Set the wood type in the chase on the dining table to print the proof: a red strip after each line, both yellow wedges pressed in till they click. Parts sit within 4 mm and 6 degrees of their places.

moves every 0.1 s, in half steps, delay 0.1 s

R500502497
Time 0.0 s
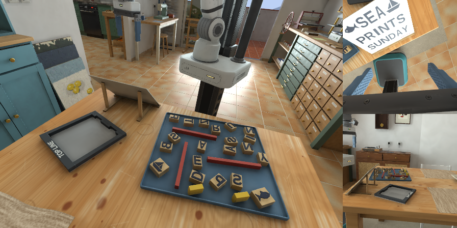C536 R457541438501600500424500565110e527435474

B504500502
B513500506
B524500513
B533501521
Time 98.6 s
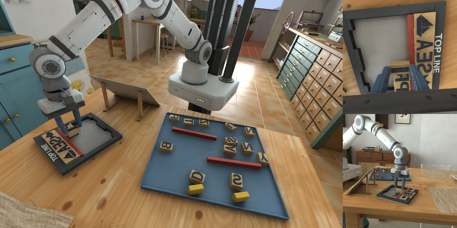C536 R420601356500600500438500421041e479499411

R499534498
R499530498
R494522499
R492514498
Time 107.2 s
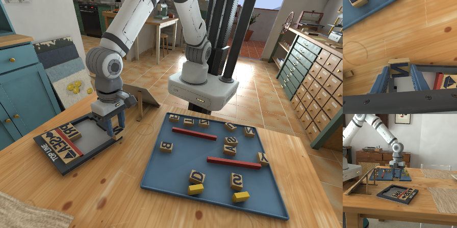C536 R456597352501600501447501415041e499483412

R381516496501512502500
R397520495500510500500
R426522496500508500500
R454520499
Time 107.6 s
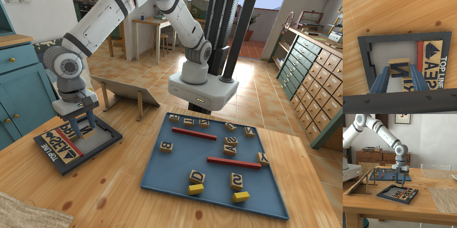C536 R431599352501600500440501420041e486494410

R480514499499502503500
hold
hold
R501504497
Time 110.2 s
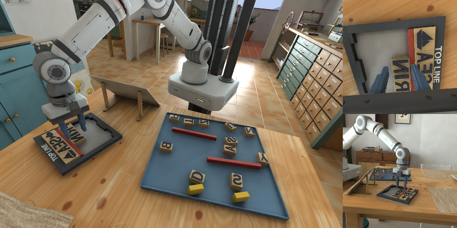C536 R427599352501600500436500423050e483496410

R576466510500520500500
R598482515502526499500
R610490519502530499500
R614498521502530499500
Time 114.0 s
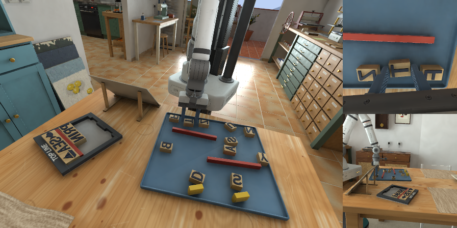C536 R527608386500600500401500510042e533466424

hold
hold
hold
R499502498500500500490
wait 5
R501484497
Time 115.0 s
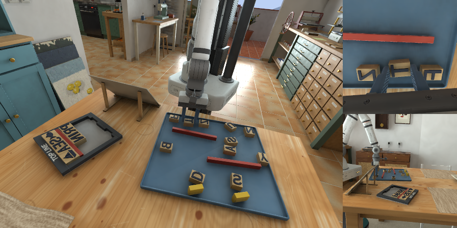C536 R527608386500600500401500510041e533466424

R499466496
R491456489500508500500
R477462479502518499500
R457472459502534499500
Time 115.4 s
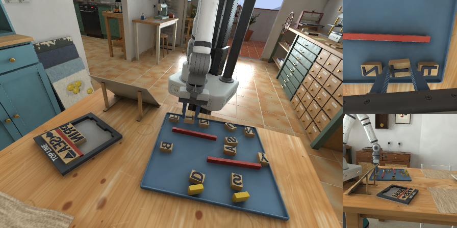C536 R526602385500600500401500512041e533464430

R436480442500548500500
R415490429500560500500
R402496426500568500500
R395500427501574502500
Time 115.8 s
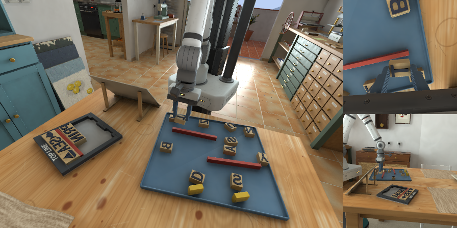C536 R514597375501600500410501543041e528465428

R392502432501574502500
R390504438499574503500
R386504443498574501500
R386504450498574501500
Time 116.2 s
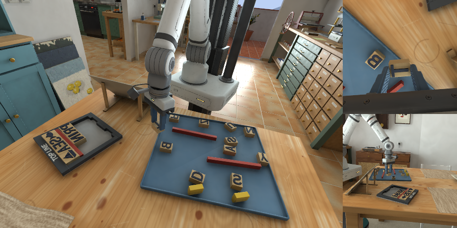C536 R491596361501600501444500583041e517471419

R385504455500574500500
R381504460501574502500
R380504466501574502500
R377506472498574501500
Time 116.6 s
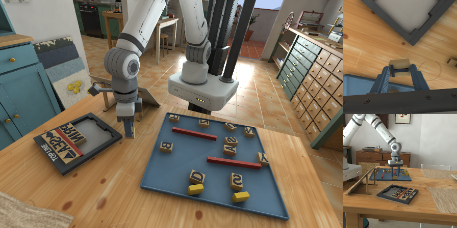C536 R467596352501600501494499600041e505480412

R376510478498572501500
R385516484500566500500
R400520489501556502500
R429520494501540502500
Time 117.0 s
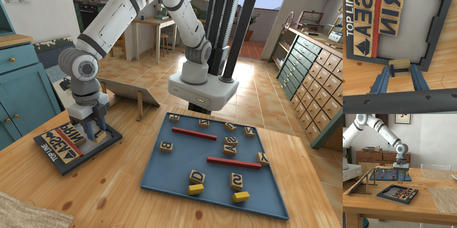C536 R442598348501600500544499590041e492491408

R457520497501526502500
R479514497498512501500
hold
hold
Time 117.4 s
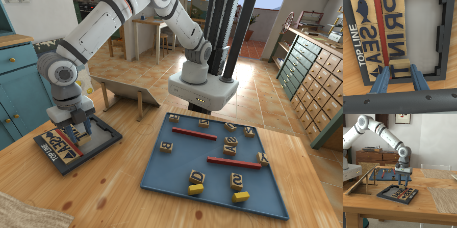C536 R431601347500600501562499578041e485498407

hold
hold
hold
R502516499
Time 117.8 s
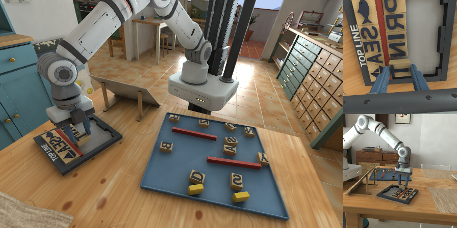C536 R431601347500600500562500579041e485497407

R502532499
R499538498
R498534497
R493522497
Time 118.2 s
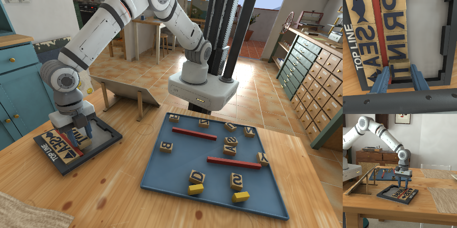C536 R431606347500600500562500579041e484499406

R492514498
hold
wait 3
R502502499500500500510
R502502499500500500503
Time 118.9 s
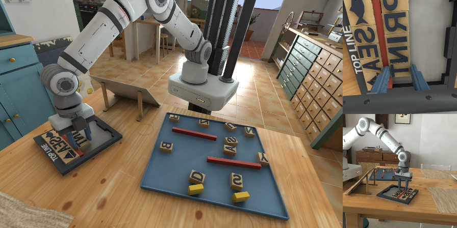C536 R430608347500600500562500579041e483501405

hold
R501494497
R501484497
R499482498
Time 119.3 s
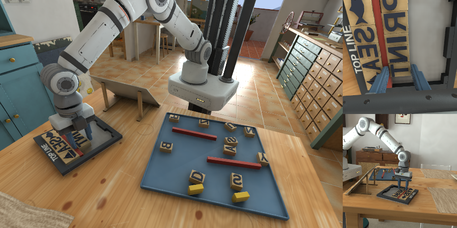C536 R431607347501600500562500579044e484500405

R502486499501500502506
R511486495
R526482493500498500500
R549484487500496500500
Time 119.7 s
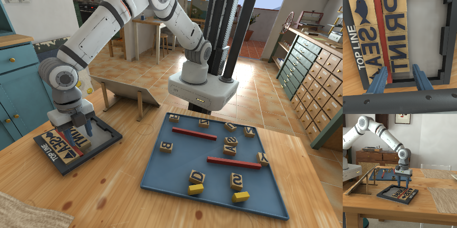C536 R431604347500600500562500579050e485499406

R572490482502494499500
R593496475502492499500
R605498475500490500500
R610500474500490500500
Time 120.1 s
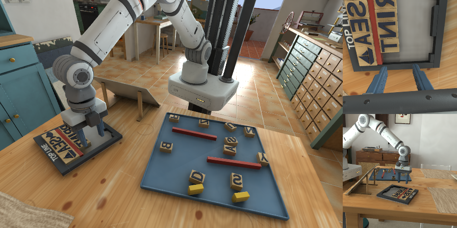C536 R445601344500600501559499581050e493493405

R611502473500490500500
R611506473499490498500
R611504473501490497500
R611502473502490499500
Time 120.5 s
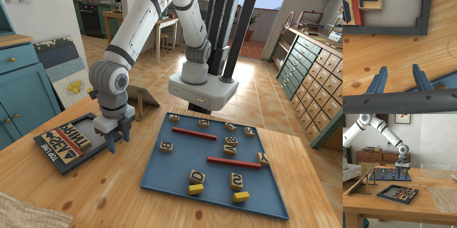C536 R468600338500600500552500585050e504488403

R611504473500490500500
R611504473500490500500
R610502474499490498500
R610502471499490498500
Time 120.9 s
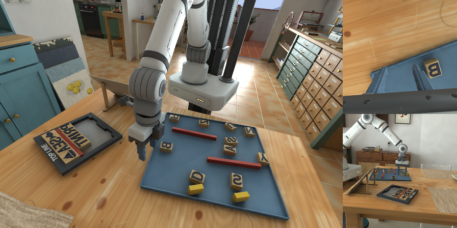C536 R494600333500600501545500589050e519485401

R610504474501490497500
R611506473502490499500
R611504473500490500500
R611504473500490500500
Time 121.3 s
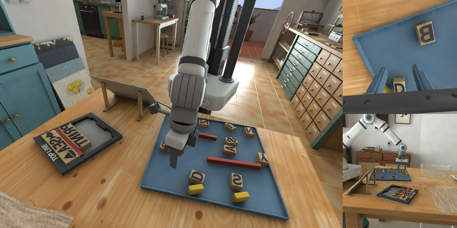C536 R514600328500600501540499592050e527485399

R610502474499490498500
R609506472499490498500
R609508472502490499500
R601512475502490499500
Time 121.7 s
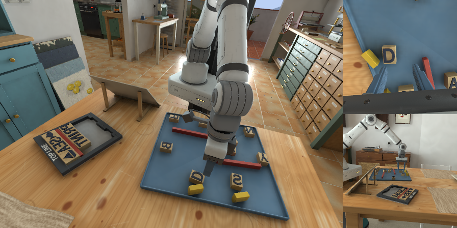C536 R537600323500600500533500594050e538486396

R587514479499492498500
R561514487
R537512490500498500500
R515510493
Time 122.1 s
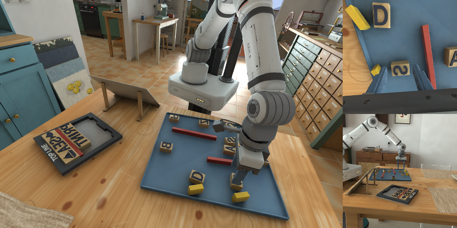C536 R555602319500600500528500596050e547490393

hold
hold
hold
hold
R502516499
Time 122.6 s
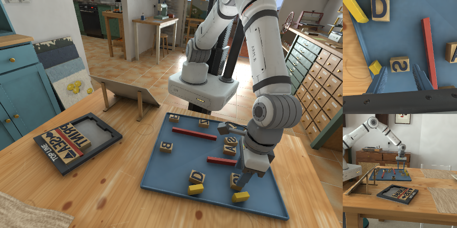C536 R557603318500600500527500596050e548491392

R503528498
R503530498
R501522497
R499514498
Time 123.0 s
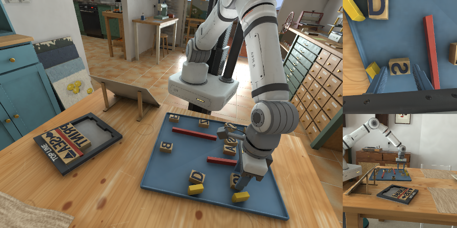C536 R557607318500600500527500596050e549493391

R499510498
hold
R499506498500500500483
hold
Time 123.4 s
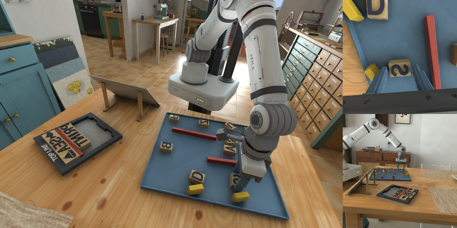C536 R557608318500600500527500596050e549494390

hold
hold
hold
hold
R501484497
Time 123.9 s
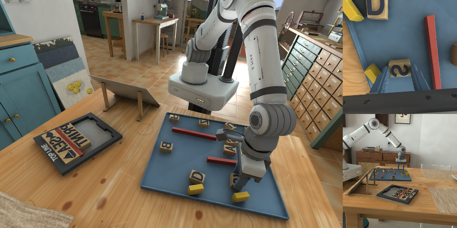C536 R557609318500600500527500596041e549494390

R499464498
R487456502500492500500
R470462505500480500500
R442472509502462499500
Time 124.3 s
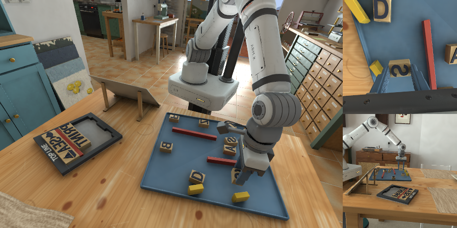C536 R555601318500600500523500597041e548490393

R416478514502446499500
R390490519500430500500
R378496522498420501500
R370500525501416502500
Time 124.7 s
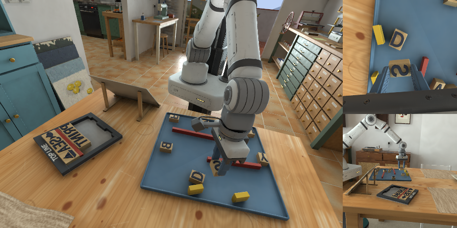C536 R537597322501600500482500598041e540486396

R370502525501414502500
R372504523501414502500
R372504523501414502500
R372502523501414502500
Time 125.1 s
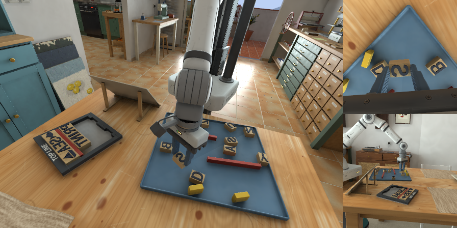C536 R510597327501600500429500570041e527484400

R370504525499414503500
R370504525498414501500
R372504523500414500500
R371504522501414502500
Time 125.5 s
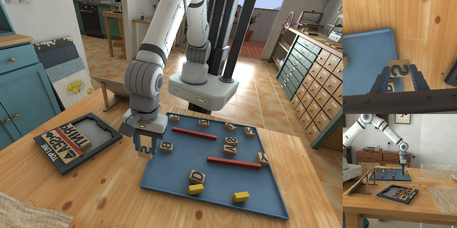C536 R484597333501600500401501517041e514485402

R371504522501414502500
R372506523501414502500
R375508524501416502500
R385516522499424503500
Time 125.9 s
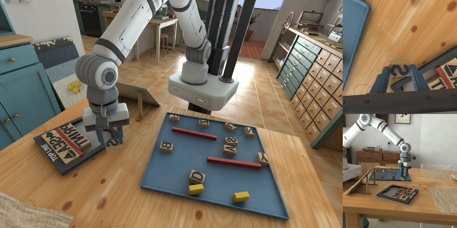C536 R454597339501600501413501451041e497491404

R399520518498434501500
R429522512500452500500
R457520507500470500500
R482514502501486502500
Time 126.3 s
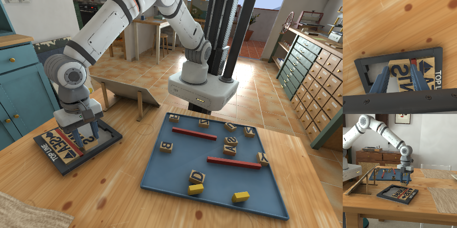C536 R439600342501600500435501424041e490496405

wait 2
R501502497500500500500
hold
R499506498
R499514498
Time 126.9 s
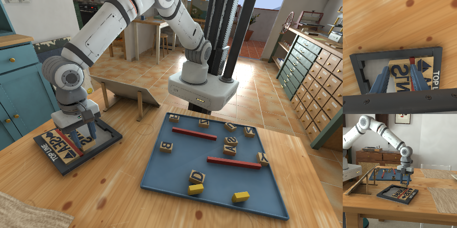C536 R437601342501600501438501422041e488497404

R499522498
R497520499
R497514502
R497516502
